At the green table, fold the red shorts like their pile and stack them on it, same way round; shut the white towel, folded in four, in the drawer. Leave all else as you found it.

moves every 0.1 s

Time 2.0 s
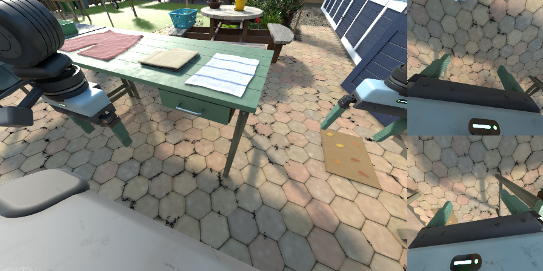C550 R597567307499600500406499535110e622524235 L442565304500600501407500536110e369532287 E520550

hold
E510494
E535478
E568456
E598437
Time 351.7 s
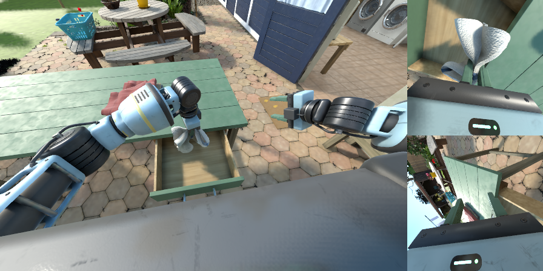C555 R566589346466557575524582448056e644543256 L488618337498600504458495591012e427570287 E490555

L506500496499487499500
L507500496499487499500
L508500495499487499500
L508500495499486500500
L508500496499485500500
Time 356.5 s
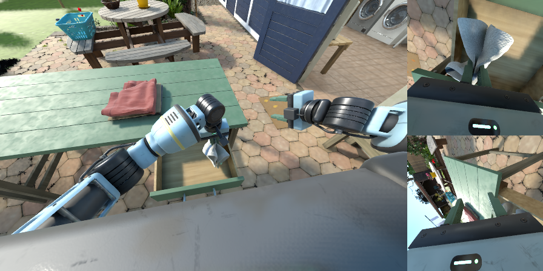C555 R566589346466557575524582448056e644543256 L514627328515599503403516483012e445585281 E490555

L498502499502500490500
L497502499502500489500
L498502500501500489500
L498502500501500491500
L498501500502500492500e487506494
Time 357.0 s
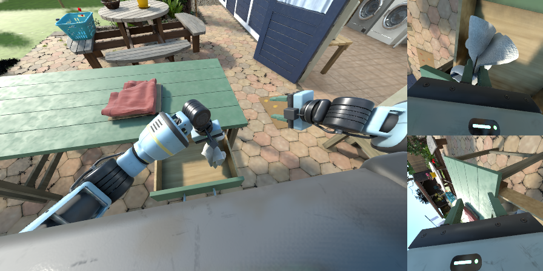C555 R566589346466557575524582448056e644543256 L513628328532594505407533484012e437591276 E490555

L499501500502500493500
hold
L500500499500500498500
L500499500
hold
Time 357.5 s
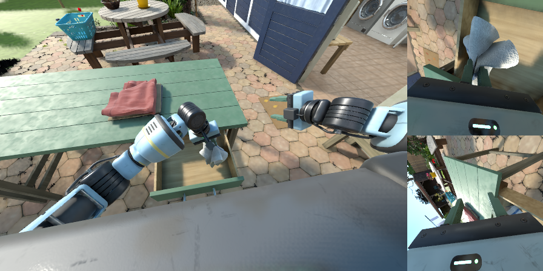C555 R566589346466557575524582448056e644543256 L512629328537593506409538485012e434593275 E490555

hold
hold
hold
hold
hold
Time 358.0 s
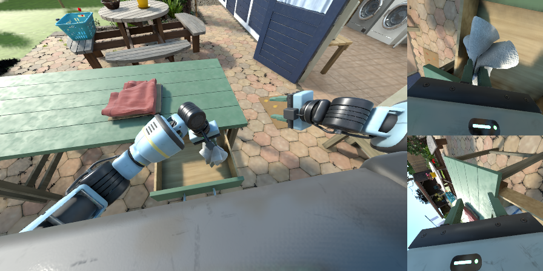C555 R566589346466557575524582448056e644543256 L512629328537593506409537485012e434593275 E490555

hold
hold
hold
hold
hold
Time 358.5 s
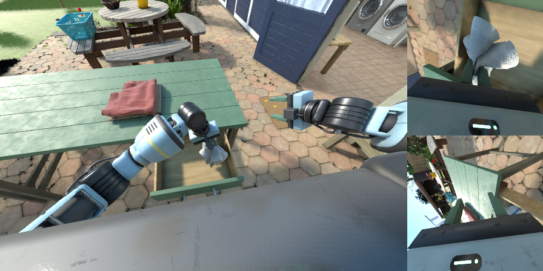C555 R566589346466557575524582448056e644543256 L512629328537593506409537485012e434593275 E490555

hold
hold
L493493498500500500500
L486487496500500501500
L483484494500500502500
L481483493499500502500
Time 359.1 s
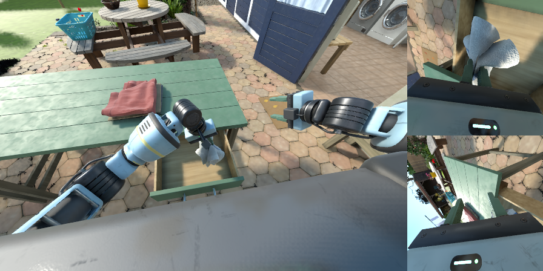C555 R566589346466557575524582448056e644543256 L507624326535594507408535485012e430592275 E490555

L480483494499500502500
L477483494499500502500
L476484493499500503500
L474485492499500503500
L472487492499500503500
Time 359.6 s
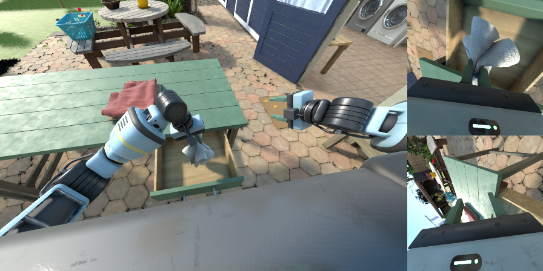C555 R566589346466557575524582448056e644543256 L494615323530595505406531484012e420590275 E490555

L470490492499500503500
L468492492499500504500
L466494492499500504500e471488497
L464494492499500504500e466482497
L462495492499500504500e468484493
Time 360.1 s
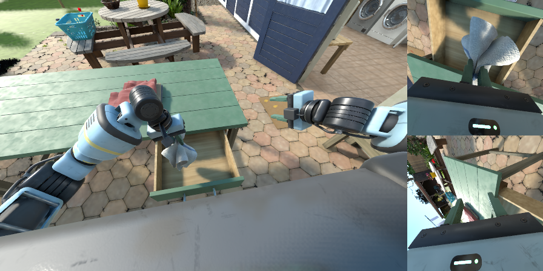C555 R566589346466557574524582448056e644543256 L476611318524597504404524483012e405585272 E490555

L462496491499500505500e469482491
L462496491499500505500e470482490
L462497491499500505500e473487487
L462499491499500504500
L461500491499500504500
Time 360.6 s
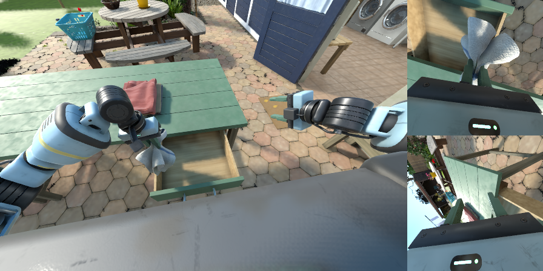C555 R566589346466557575524582448056e644543256 L455609314517599503403517483012e389578265 E490555

L461503492499500505500
L461507493499500505500
L463512493499500504500
L470515495499500504500
L479516497499500505500
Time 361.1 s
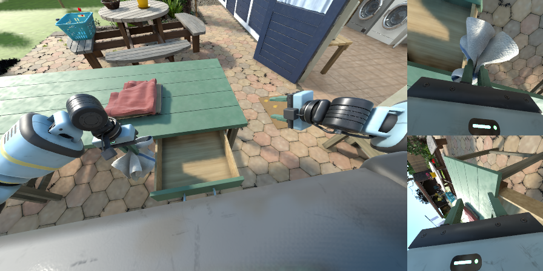C555 R566589346466557575524582448056e644543256 L435614310510599502402510483012e378576254 E490555

L489519498499500504500
L498521500500500503500
L501523500500500503500
L503525500
L504525501500500502500
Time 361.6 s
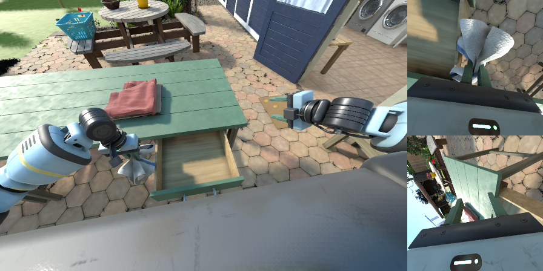C555 R566589346466557575524582448056e644543256 L433626310505600501402505483012e379580252 E490555

L504523500
L503513501
L501504500
hold
hold
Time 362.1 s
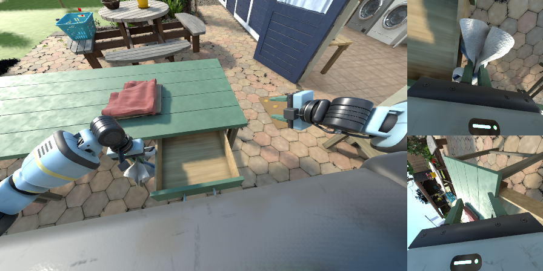C555 R566589346466557575524582448056e644543256 L434632310504600501401504483012e381582251 E490555

L500500500499500501500
hold
L500500500500500501500
hold
hold
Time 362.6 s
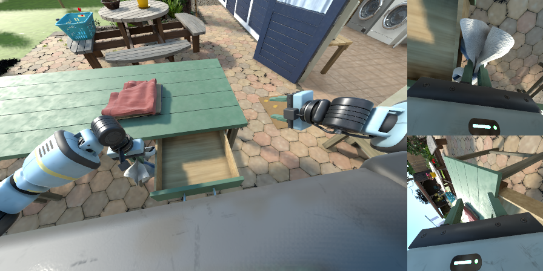C555 R566589346466557575524582448056e644543256 L434633310503600501401503483012e381582252 E490555

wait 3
L503501500500500501500
L506502501499500502500
L508502502499500503500
L510502502500500503500
L511503502500500503500e507501510
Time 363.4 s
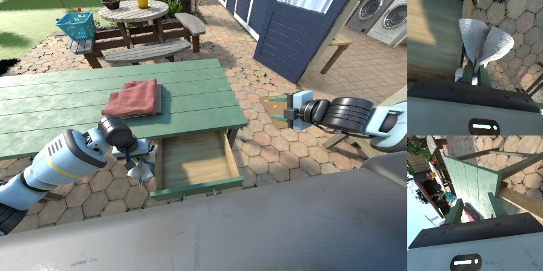C555 R566589346466557575524582448056e644543256 L438634310501600500401501483012e384584254 E490555

L511503502499500503500
L512502502499500503500
L513502502499500504500
L512503502499500506500
L511503502499500508500
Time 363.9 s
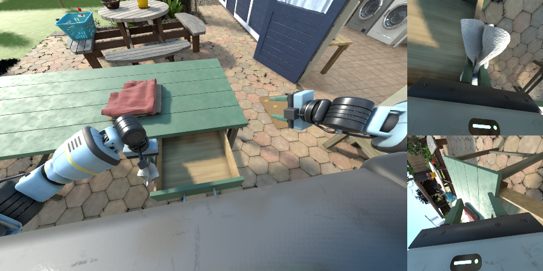C555 R566588346466557575524582448056e644543256 L444635311494600499402494483012e390585260 E490555

L511502502499500508500
L511501502499500508500
L510502502498500507500e515497514
L510501502499501506500e513494514
L510501502499500505500e511494512
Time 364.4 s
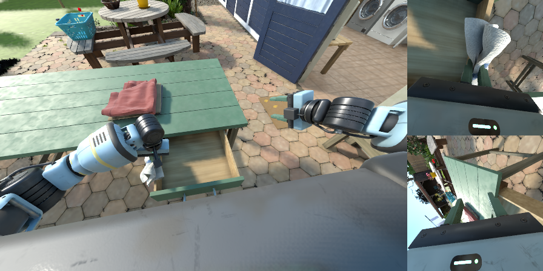C555 R566589346466557575524582448056e644543256 L450636312479598497404479484012e399584268 E490555

L508502501499500505500e510495510
hold
hold
hold
hold
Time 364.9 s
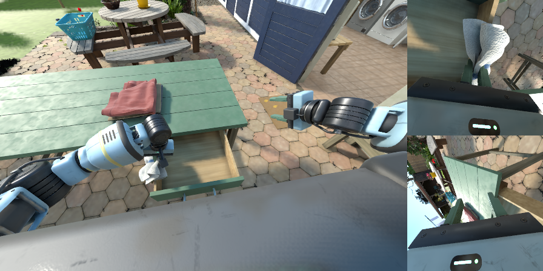C555 R566589346466557575524582448056e644543256 L452636313475597496405475484012e401583271 E490555

hold
hold
hold
hold
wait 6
L503501501499500502500
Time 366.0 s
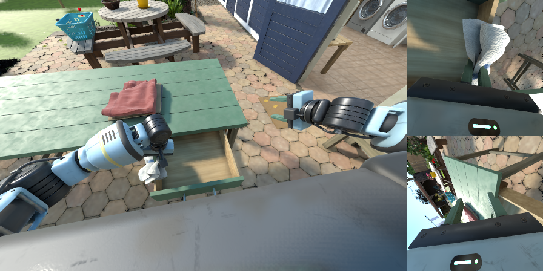C555 R566589346466557575524582448056e644543256 L452636313475597496405475484012e401583271 E490555

L506502501499500504500e508495509
L507502501499500505500e510492511
L507503501499500506500e512494511
L507504501499500506500e514495511
L507504501499500506500e515495510
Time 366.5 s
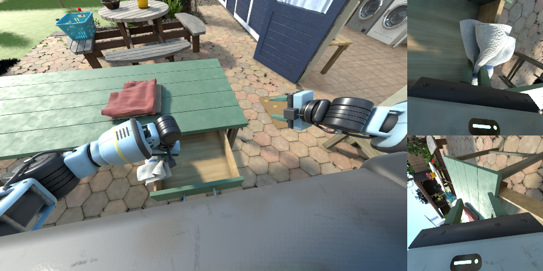C555 R566589346466557574524582448056e644543256 L455637313466594494407465484012e408580276 E490555

L507504502499500507500e516495510
L507506501499500507500e517496510
L506507501499501506500e516496508
L505506501499501505500e514496507
L505508501499500505500e515497507
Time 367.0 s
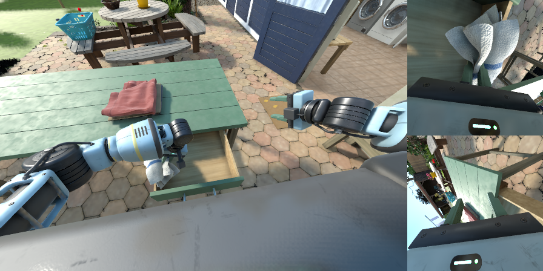C555 R566589346466557575524582448056e644543256 L459641314456589493412455486012e416578281 E490555

L505510500499500505500e516499506
L505510501499500505500e517498505
L504511501499500505500e517499505
L504511501499500505500e517499505
L504510500499500505500e516500504
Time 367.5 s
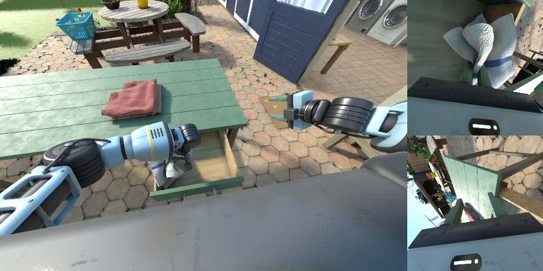C555 R566589346466557574524582448056e644543256 L461647314448585491416447486012e425577284 E490555

L504509501500500504500e515502502
L504510501500500504500
L503509500499500503500
L503508500499500503500
L503508500500500503500
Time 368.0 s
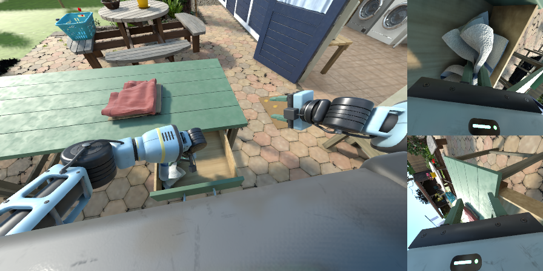C555 R566589346466557575524582448056e644543256 L463651315443582490420442487012e432579284 E490555

L503508500500500503500
L502507501499500503500
L502506501499500503500
hold
L500501499
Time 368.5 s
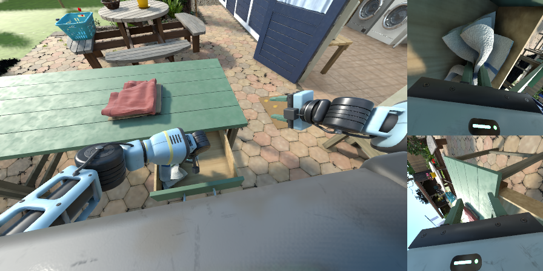C555 R566589346466557575524582448056e644543256 L464655315440579489422439487012e437581283 E490555

hold
hold
L503500501
L507501502500500501500
L510501502
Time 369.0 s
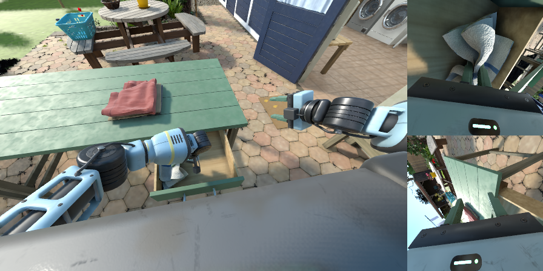C555 R566589346466557575524582448056e644543256 L466655315440579490422439487012e439581283 E490555

L511500502500501502500
L512500503
L512501503
L513501503500500501500
L513500503
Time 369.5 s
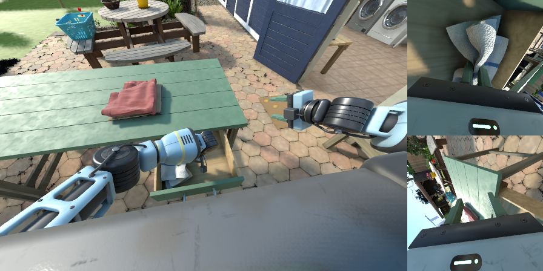C555 R566589346466557575524582448056e644543256 L472656317438578490423437487012e448582282 E490555

L513500503500500502500
L513501503
L513501503
L511500503500500501500
L508499502
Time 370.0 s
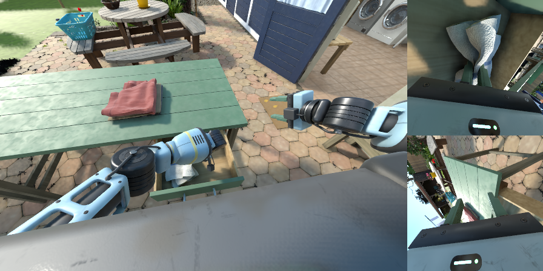C555 R566589346466557575524582448056e644543256 L479656318437577490424436487012e459581280 E490555

L506499501
L503500501
hold
hold
L500499500500500500513
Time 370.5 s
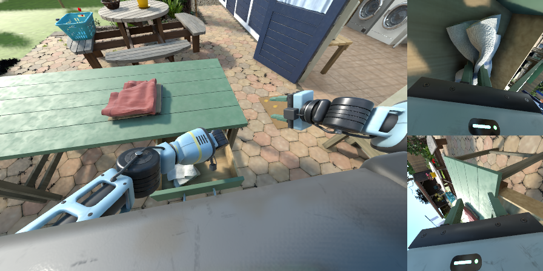C555 R566589346466557575524582448056e644543256 L481656319437577490424436487012e461581280 E490555

L499498500500500500524
L499497500
L501496500500500501508
L503494500
L506492501500500500500
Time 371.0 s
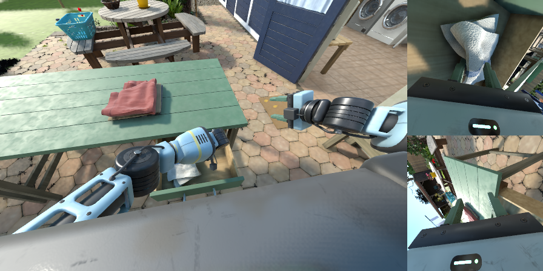C555 R566589346466557575524582448056e644543256 L481654319436577490425436487040e461581280 E490555

L508490501500500498500
L509488501500500497500
L508486502500500495500
L509485502501500493500
L508485501501499492500
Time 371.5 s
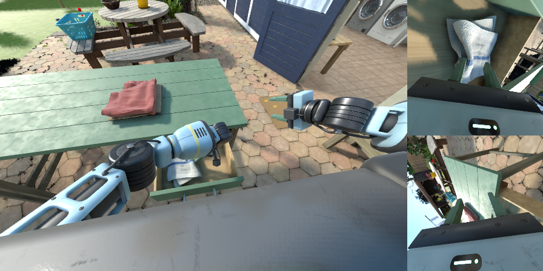C555 R566589346466557575524582448056e644543256 L486647319443581491420442487040e457577283 E490555

L506485501501499492500
L503490501501500495500
hold
hold
hold
hold
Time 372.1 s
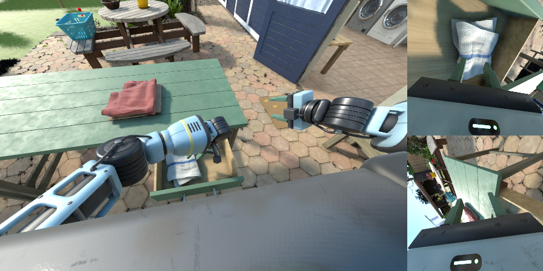C555 R566589346466557575524582448056e644543256 L488643320449586491415448486040e452576285 E490555

L497492499500502497500
L494482499501505493500e470487509
L491476499501506490500e461480511
L490476497501506489500e460483507
L488476496501507488500
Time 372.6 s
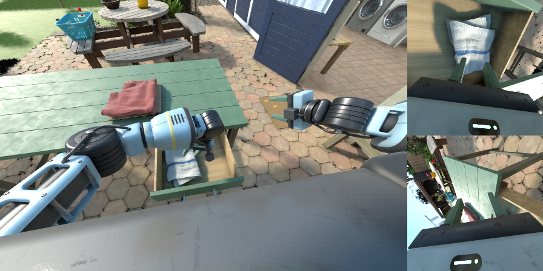C555 R566589346466557575524582448056e644543256 L485634319461592497408460493040e437570288 E490555

R500500500 L487477496501508488500
L484480496501510491500
L482482495502512494500
L479483495504515496500
L477483495505516498500
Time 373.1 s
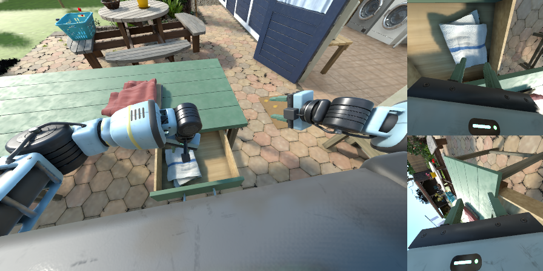C555 R566589346466557575524582448056e644543256 L475622316476597508404475513040e415565286 E490555

L475484494504516499500
L474485494504517499500
L473487493504517499500e464485485
L473489493504516499500e464486483
L473490493504515499500e465489480
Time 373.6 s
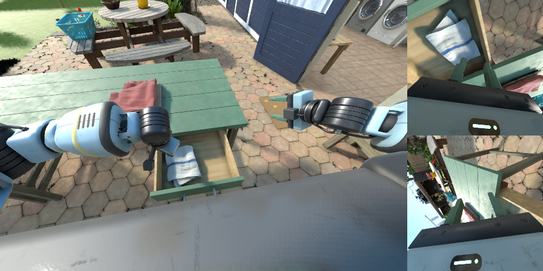C555 R566589346466557575524582448056e644543256 L461614313483596523412475540040e396557279 E490555

L473493492504514499500
L474494493504513498500e468497473
L475497493503512499500e470500472
L478498493503511499500
L482498495503510499500
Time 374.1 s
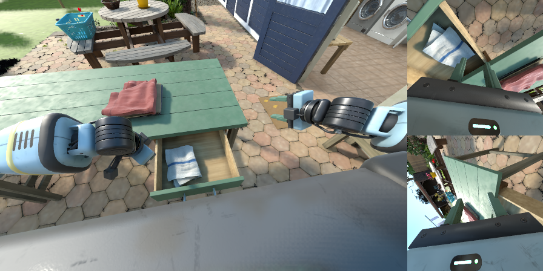C555 R566589346466557575524582448056e644543256 L447612309492594533424473559040e379555265 E490555

L489499497
L496500499
hold
hold
L504501500497503500496
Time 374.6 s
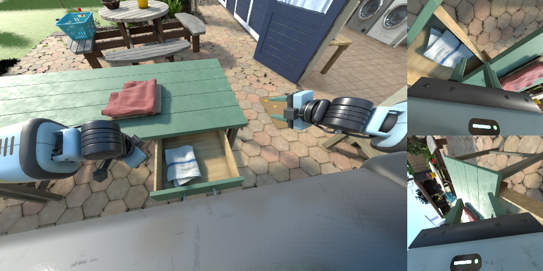C555 R566589346466557575524582448056e644543256 L444611308494594534427473562040e375555261 E490555

L507503500493507500492
L509504501492508500500
L510505500492508499495
L510507500491509499500
L510509500490510499495
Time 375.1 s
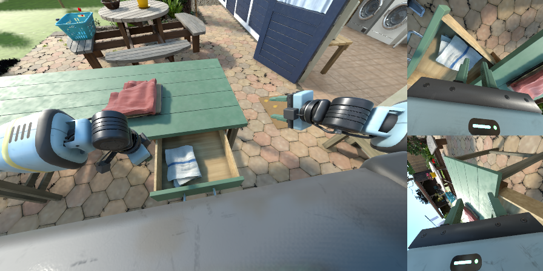C555 R566589346466557575524582448056e644543256 L449614308499598520437484576027e379555265 E490555

L510510499489511499500
L510512499488512500494
L510514499488512500500
L510516499488512499494
L509518498488512499500
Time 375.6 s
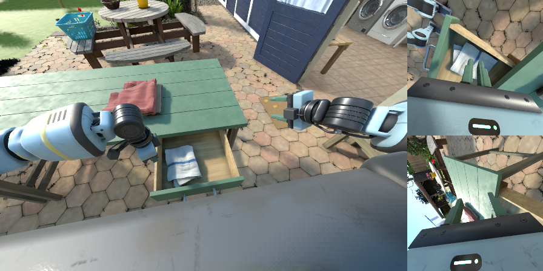C555 R566589346466557575524582448056e644543256 L454621308502600498456503590010e386558272 E490555

L507519498488513499497
L506519498487513499500e517507512
L506519497487512500495
L505520498489511500500
L503520498491509499500
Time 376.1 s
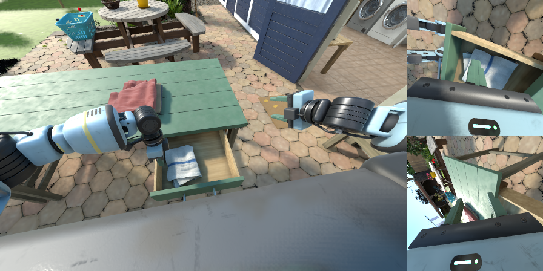C555 R566589346466557575524582448056e644543256 L458632306499597474478525594000e396563277 E490555

L502522499495505500500
L503525499499502500500
L503526499
L502527498
L502527498
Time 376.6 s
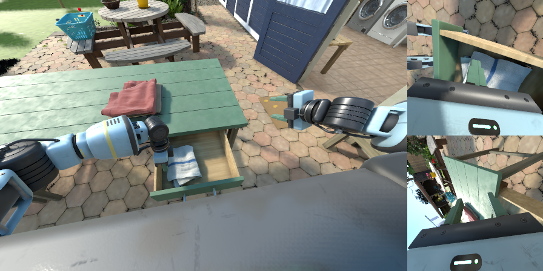C555 R566589346466557575524582448056e644543256 L459646306498595470482530594000e401570278 E490555

L502526498e508510499
L501524498e507508500
L501520499
L500512499
L500503500
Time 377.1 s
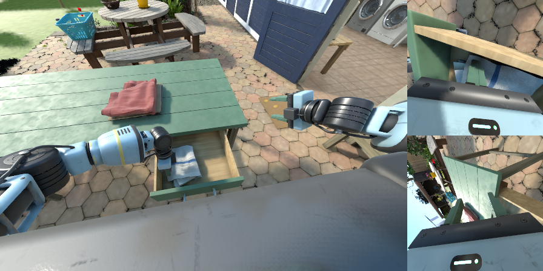C555 R566589346466557575524582448056e644543256 L460657305498595470482529594000e404575277 E490555

hold
hold
L500500500
L500501500
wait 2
L500501500
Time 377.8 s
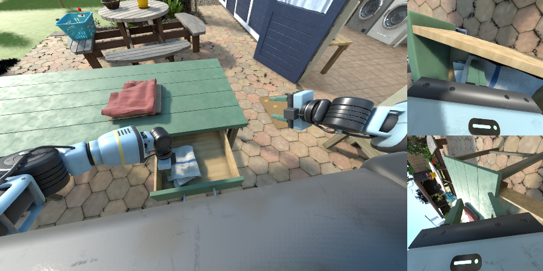C555 R566589346466557575524582448056e644543256 L460657305498595470482529594000e404575277 E490555

hold
hold
L500501500
hold
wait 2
L500501500
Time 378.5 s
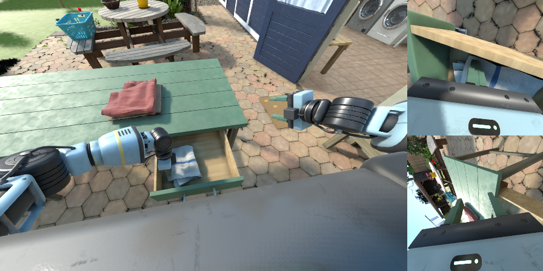C555 R566589346466557575524582448056e644543256 L460658305498595470482529594000e405576277 E490555

hold
L500501500
hold
L500501500
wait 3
L500501500
L500502500
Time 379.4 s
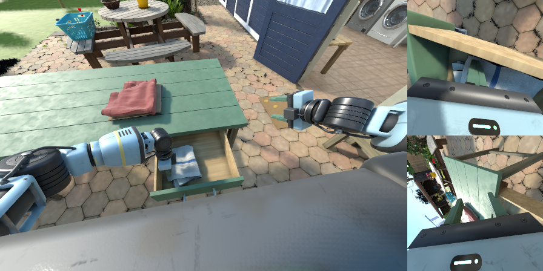C555 R566589346466557575524582448056e644543256 L460659305498595470482529594000e405576277 E490555

L500502500
L500502500
L500502500
L501503500
hold
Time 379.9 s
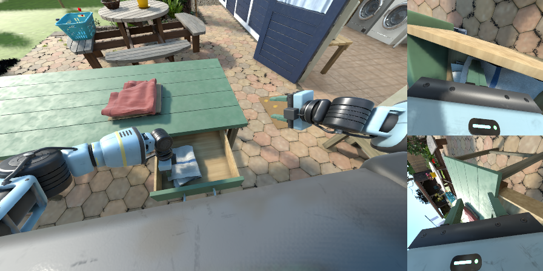C555 R566589346466557575524582448056e644543256 L460660305498595470482529594000e405577277 E490555

L500502500
L499502500
L500503500
L500503500
L500502500
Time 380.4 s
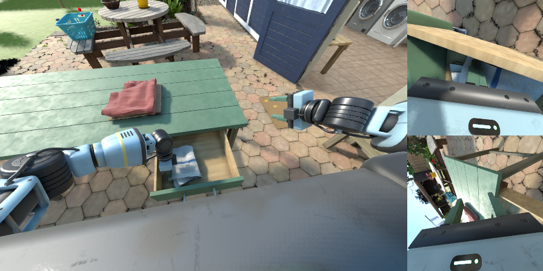C555 R566589346466557575524582448056e644543256 L460661305498595470482529594000e406578277 E490555

L500502500
L500502500
L500502500
L500502500
L500503500
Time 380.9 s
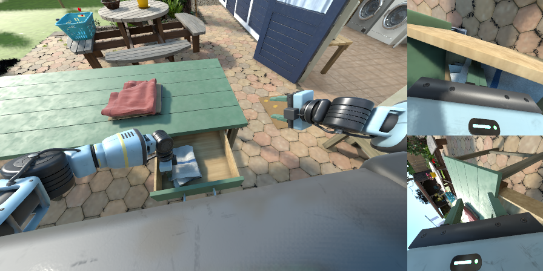C555 R566589346466557575524582448056e644543256 L460662305498595470482529594000e406578277 E490555

L500503500
L500500500
hold
hold
L500500500
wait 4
L500501500
hold
hold
L501501499
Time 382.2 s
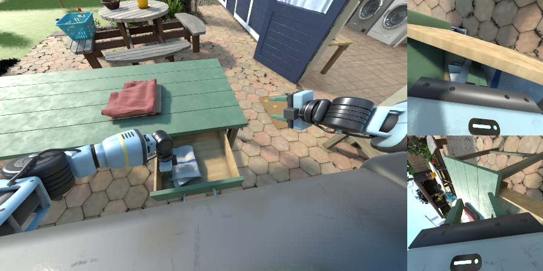C555 R566589346466557575524582448056e644543256 L460663305498595470482529594000e406578277 E490555

L502501498
L503500496
L503501496
L502501496
L503501497
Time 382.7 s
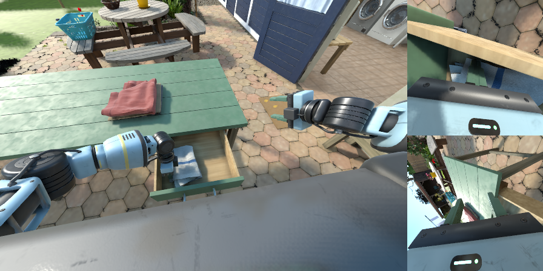C555 R566589346466557575524582448056e644543256 L461663303498595470482529594000e406579276 E490555

L503501497
L503501496
L502501496
L502500496
L503501496
